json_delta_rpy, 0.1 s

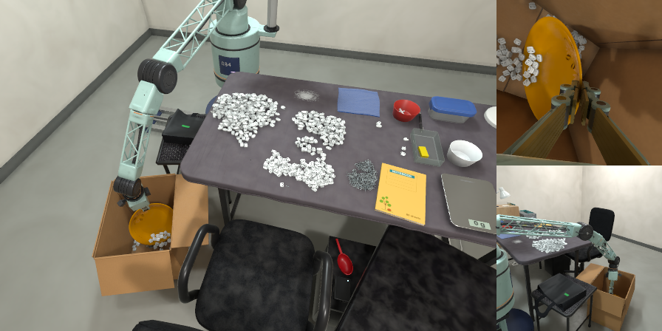R 928 -253 286, -22 -19 -96, -70 -65 29, 5. Base. Camera 1520 497 1561, -61 -18 -77, -26 97 -2

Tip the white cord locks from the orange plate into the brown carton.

{"arm": {"position": {"x": -1.2, "y": 2.0, "z": 2.2}, "rotation": {"roll": -0.8, "pitch": 0.9, "yaw": 0.3}, "grip": 0.00}}
